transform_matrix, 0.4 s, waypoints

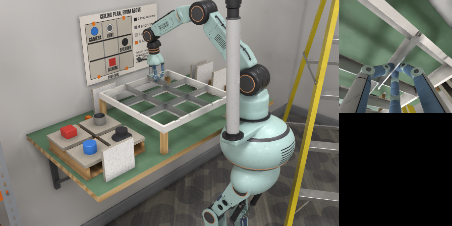R 552 46 148, -7 -8 -99, 7 -99 8, 0, tips 0 -11 144, 5 2 145, -4 1 146. Base. Camera -790 1264 891, 63 -62 -47, -70 -72 0
matrix: 0.995 0.070 -0.071 0.552 0.064 -0.995 -0.083 0.046 -0.077 0.078 -0.994 0.148; gripper: 0.000; thumb: 0.000 -0.011 0.144; index: 0.005 0.002 0.145; middle: -0.004 0.001 0.146
base: 0.000 0.000 0.000

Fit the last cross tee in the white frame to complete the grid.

matrix: 0.996 0.061 -0.060 0.552 0.055 -0.995 -0.084 0.047 -0.065 0.080 -0.995 0.130; gripper: 0.040; thumb: 0.000 0.015 0.126; index: -0.028 -0.016 0.110; middle: 0.032 -0.019 0.108
